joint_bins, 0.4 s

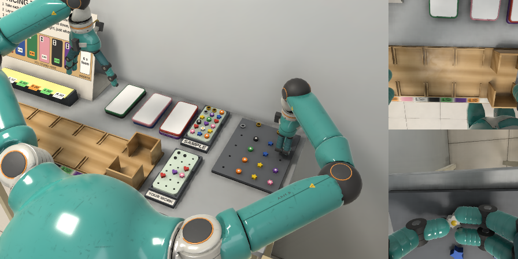R joints 122 74 -77 86 -84 88 39, 621 -275 22, 10 0 -99, -99 -2 -10, 4, tips 0 -12 129, 12 10 131, -12 9 130. L joints 159 88 -81 104 -55 115 -33, 427 266 245, 0 0 -100, 0 -100 0, 126, tips 0 75 145, 12 -74 147, -12 -74 147. Torso joints 258. Base. Camera -287 -416 928, 65 33 -69, 45 -89 0

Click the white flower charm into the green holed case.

140 131 130 153 135 138 152 0 128 128 128 128 128 128 128 128 128 127 128 127 129 127 127 128 255 128 128 128 128 128 128 128 128 128 130 128 128 128
